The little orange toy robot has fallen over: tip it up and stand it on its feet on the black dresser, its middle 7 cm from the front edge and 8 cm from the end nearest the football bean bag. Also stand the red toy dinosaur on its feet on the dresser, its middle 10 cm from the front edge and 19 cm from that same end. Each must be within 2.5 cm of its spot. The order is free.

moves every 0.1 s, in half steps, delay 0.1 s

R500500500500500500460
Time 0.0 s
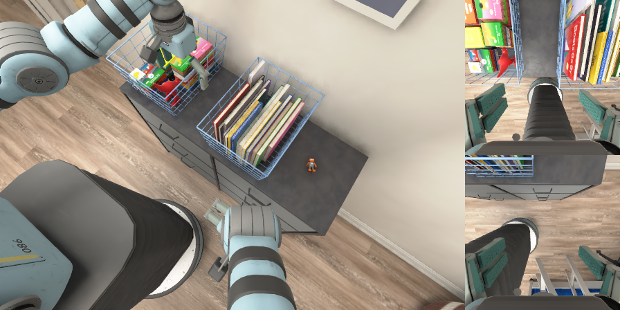C571 R505631248500600500581500441120e498526210 L469619343500600500581500441120e420572310

R500500502502506502460
R503502507505516507460
R506506513512530514460
R510508518517544521475
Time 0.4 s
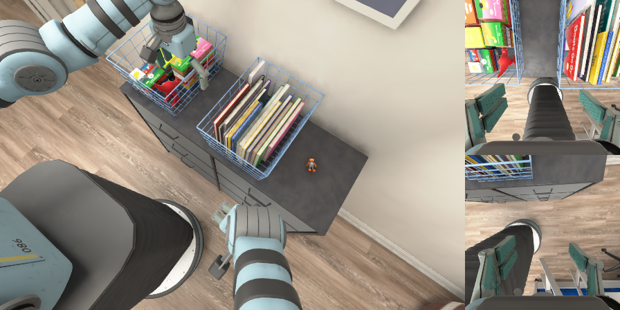C571 R505631249496600503576505435084e499527209 L469619344500600500581500441120e420571310

R513510520519554525500
R515510520520558529500
R515510520519560533500
R513508520519560535500
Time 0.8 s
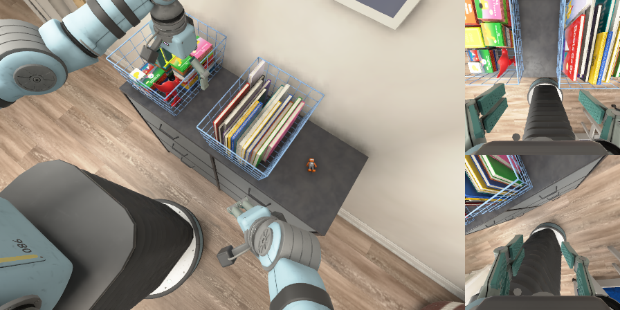C571 R508633253481596521541527413069e506537199 L469619343500600500581500441120e420571310

R513506520519558535500
R513504520519556535500
R515504518517554537500
R515502518516556541500
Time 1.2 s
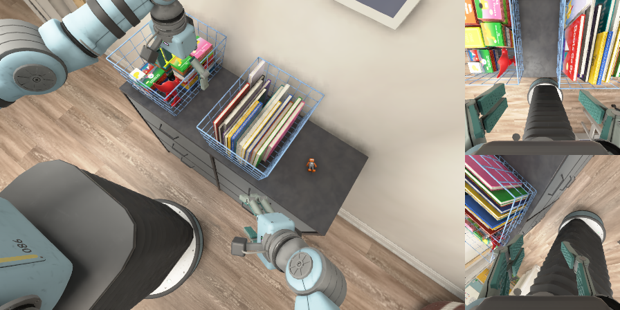C571 R511635257470585544493544410069e511550187 L469619343500600500581500441120e420571310

R515502518518554541500
R518500517520554541500
R520500515518552543500
R520500515520550545500
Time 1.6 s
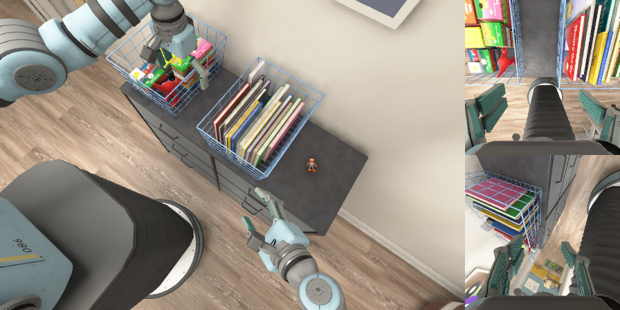C571 R515635261468567567445545429069e511564177 L469619344500600500581500441120e420571310

R522500513520548545500
R524498514520548543500
R529500512520548545500
R531502511521548548500
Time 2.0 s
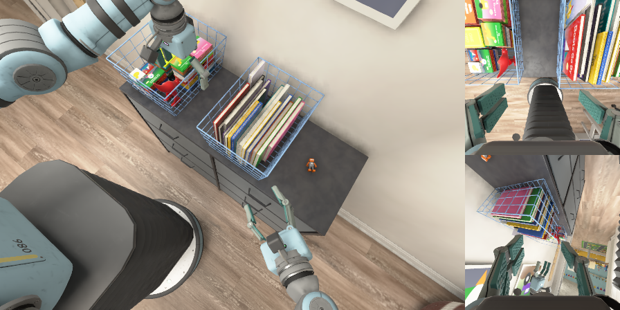C571 R520635264476546585412527461069e509577169 L469619343500600500581500441120e420571310

R531502509521546548500
R533504509523546548500
R533508507523546550500
R533508507523544550500
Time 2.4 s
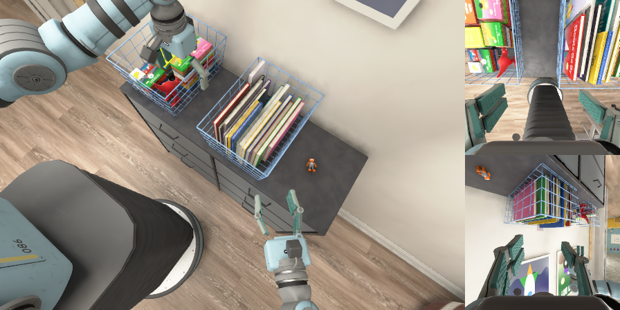C571 R527635265494526596400496495069e503593163 L469619343500600500581500441120e420571310

R525506506517534537500
R512504504508516515500
hold
hold
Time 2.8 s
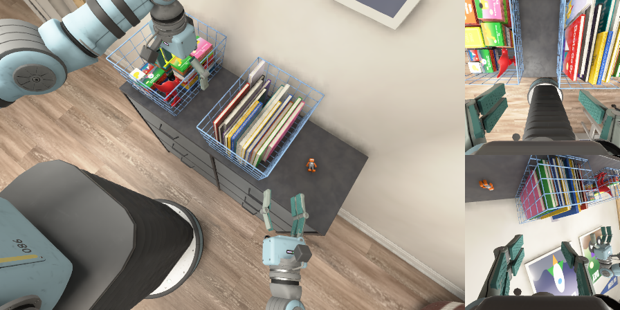C571 R531637266508517598404474513069e498604162 L469619343500600500581500441120e420571310

R502500500502502502500
R516504504509516522500
R529510508518532541500
R537516511525540550500
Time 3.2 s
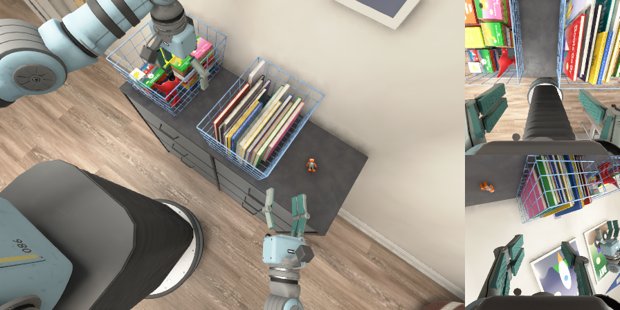C571 R533637267514514598409463518069e496607162 L469619343500600500581500441120e420571310

R540518514527542552500
R542518518526540554500
R541520520526538554500
R543520523526538556500
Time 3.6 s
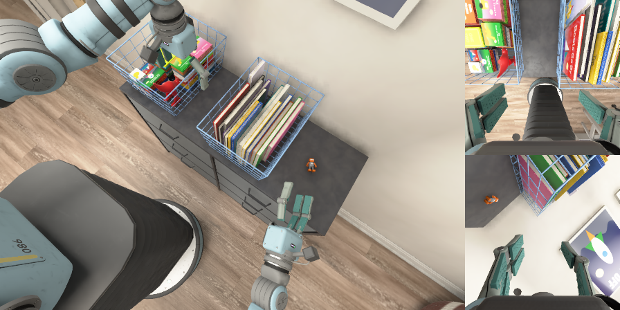C571 R542641270538506592438428530069e488622167 L469619343500600500581500441120e420571310

R543522527526538556500
R542524530526536558500
R542524530526534558500
R542524532524530558500
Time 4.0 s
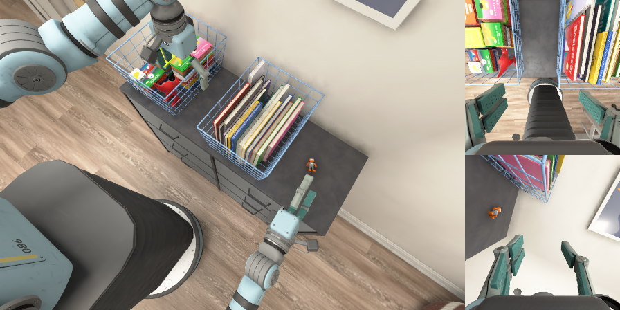C571 R551646276558510581481405525069e483634179 L469619343500600500581500441120e420571310

R542526532523530560500
R539528534523530562500
R537530536525528562500 L498500500
R535530536525526562500
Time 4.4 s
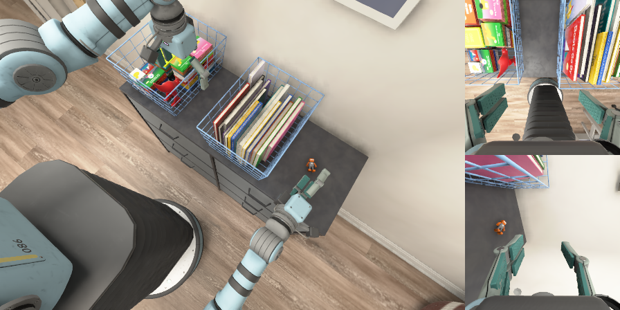C571 R559651283567524571528404506069e483639194 L469619343500600500581500441120e420571310

R534530533523526562500
R530530533523524564500
R528530532523524564500
R526528528523524564500
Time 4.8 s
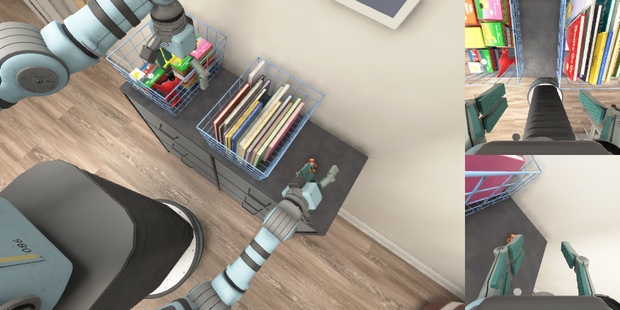C571 R566658291564541565566427482069e487638208 L469619344500600500581500441120e420572310

R522524528525524564500
R517520525525526562500
R515516522525526562500
R511512520525524560500
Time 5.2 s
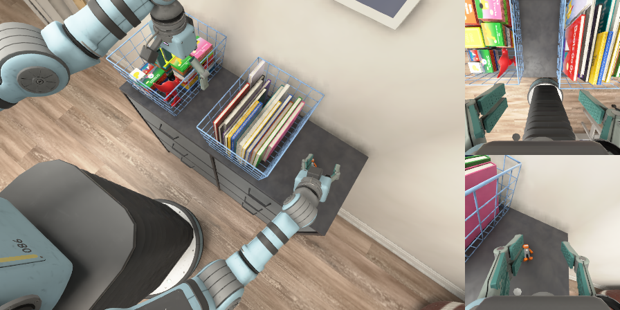C571 R570663297552557564585468459069e493631220 L469619344500600500581500441120e420572310

R508506517524524556500
R502502512518520541500
R501498508512512528500
R499498504506506515500
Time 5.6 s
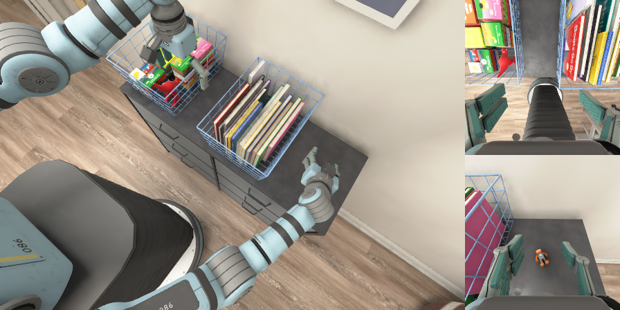C571 R572665300540563566582506443069e499622228 L469619344500600500581500441120e420572310

hold
hold
hold
R500504500 L500504500
R500516500e500518500 L500516500e500516500
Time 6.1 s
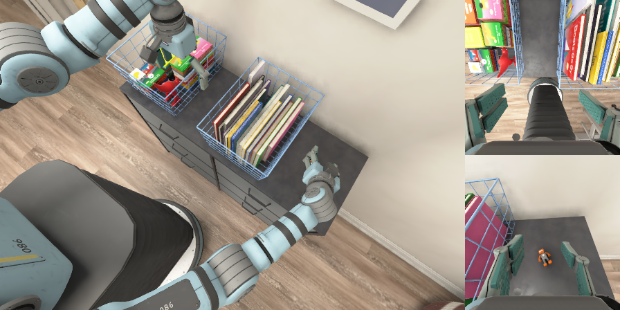C571 R572665300539564566581511442069e500621229 L469619343500600500581500441120e420572310

R500532500e500538498 L500532500e500534500
R500548500e500548500 L500546500e500550500
R500554500e500544502 L500554500e500558500
R500550500e500540502 L500552500e500556500
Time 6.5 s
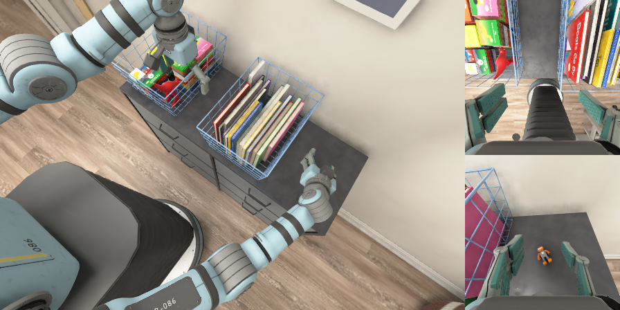C571 R572671300539564566581511442069e500627229 L469626343500600500581500441120e420578310

R500542500e500540500 L498544500e500546500
R500538500e500542500 L498538500e500540500
R500530500e501544496 L498528500e500528500
R500514500e501530496 L500514500e498512500
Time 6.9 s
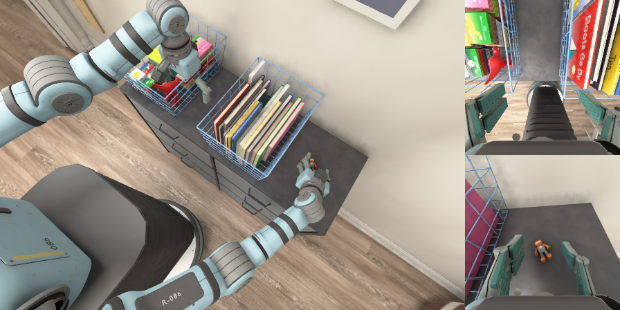C571 R572681300539564566581511442069e500635229 L469636344500600500581500441120e420589310

hold
hold
hold
hold
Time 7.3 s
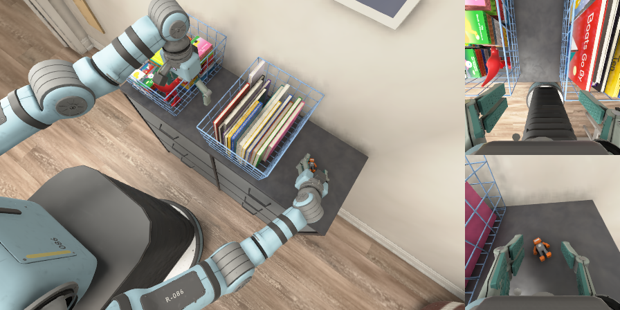C571 R572683300539564566581511442069e500639229 L469638344500600500581500441120e420590310

R500502500
R500506500
R500508502500502500500
R501508504
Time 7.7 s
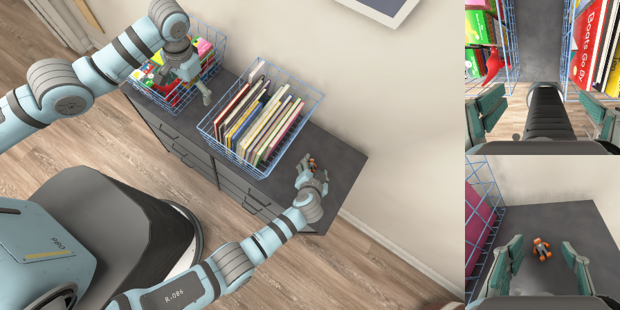C571 R572684301539564566581511442069e500639229 L469638344500600500581500441120e420590310

R501508504500502500500
R502508502500502500500
R502510502498504500500
R501510504
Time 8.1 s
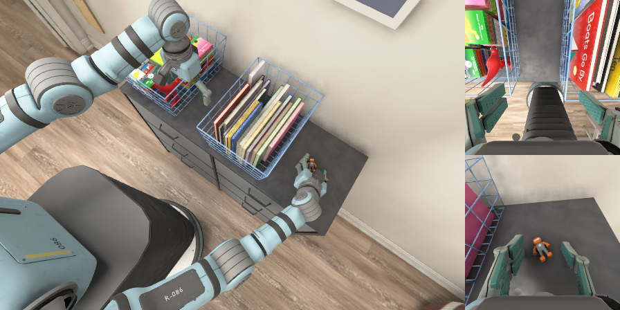C571 R572686301540564566580511441069e500638231 L469638344500600500581500441120e420589310

R499510504500502500500
R500508502
R500508500
R500508500
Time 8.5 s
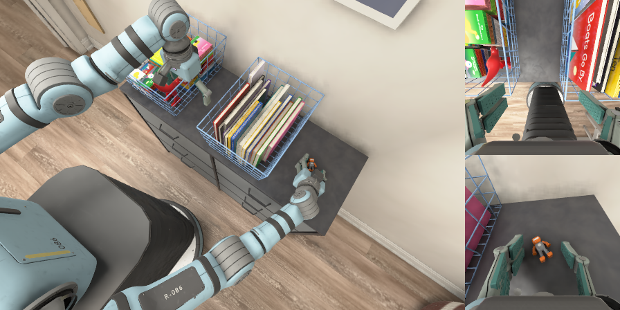C571 R572688302541564565579511440069e500637232 L469638344500600500581500441120e420589310

R500508500
R500500500
hold
hold
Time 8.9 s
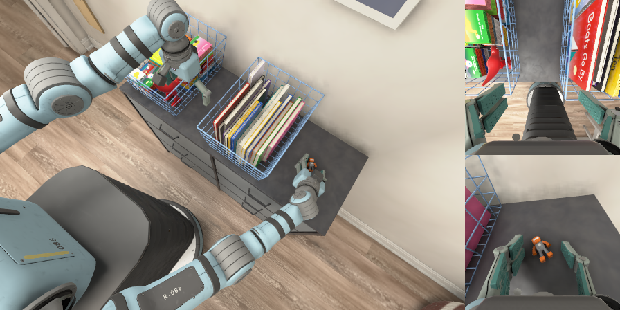C571 R572688302541564565579511440069e500636233 L469638343500600500581500441120e420589310

hold
hold
hold
R499500496500502498500
R497498493500502498460
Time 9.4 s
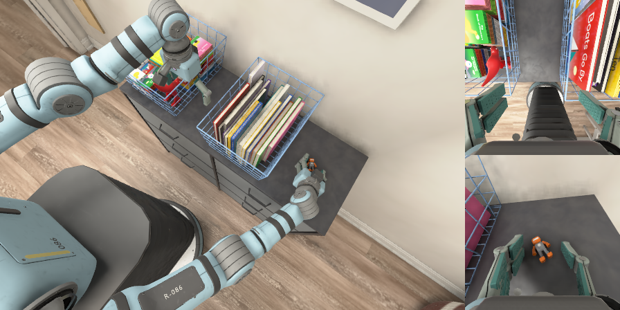C571 R572688302541564565579511440069e500637233 L469638344500600500581500441120e420589310

R497498493500502498460
R498500498500500500460
R502502498498500500469
hold
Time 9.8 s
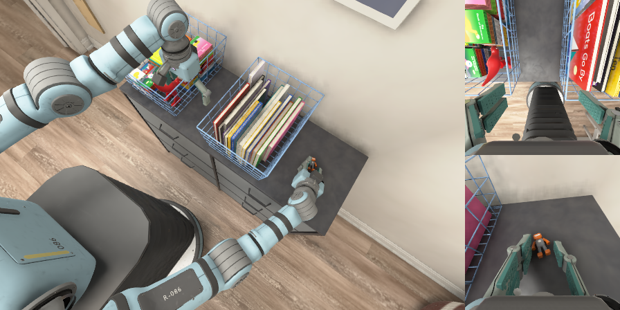C571 R572687301542563565579511439040e499639231 L468638343500600500581500441120e420589310

hold
hold
hold
R501500496
R496494489
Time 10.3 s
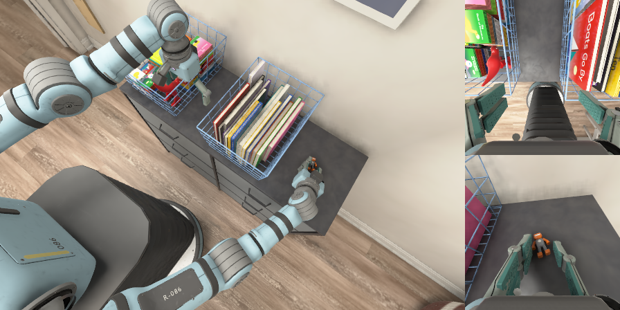C571 R572687301542564565578510439039e499639231 L469638344500600500581500441120e420589310

R480490473
R462488454502498500500
R446490440502496498500
R437496434502494500500
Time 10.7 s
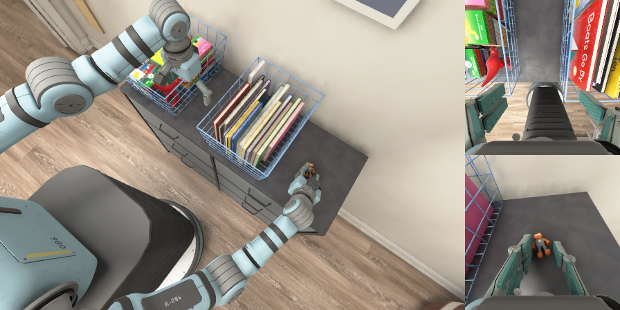C571 R567685294543564564578509439039e496647221 L469638344500600500581500441120e420589310

R435502436
R440504443502494502500
R454510457500494502500
R468512473
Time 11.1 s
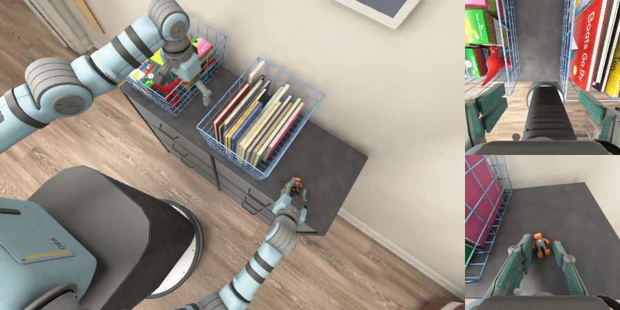C571 R554685280541563566580509441039e491653200 L469638344500600500581500441120e420589310

R484512486
R493508493
hold
hold
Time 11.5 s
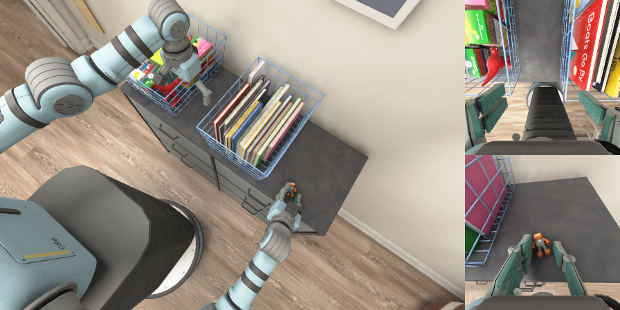C571 R551687278540563566581510442039e489654194 L469638344500600500581500441120e420589310

hold
R500500500500500500500
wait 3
R500500500500500500514
hold
hold
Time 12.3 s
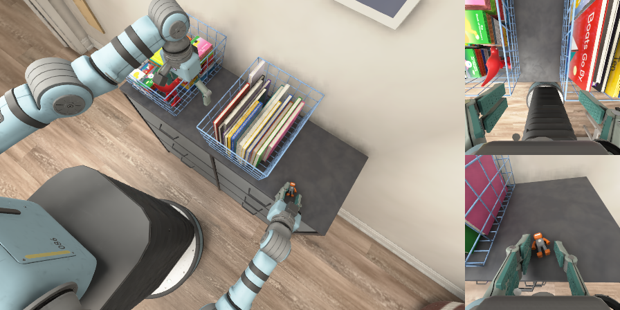C571 R551687278540563566581510442050e489654194 L469638344500600500581500441120e420589310

hold
R500500500498500502500
R498502502489498504500
R499504504480498509500
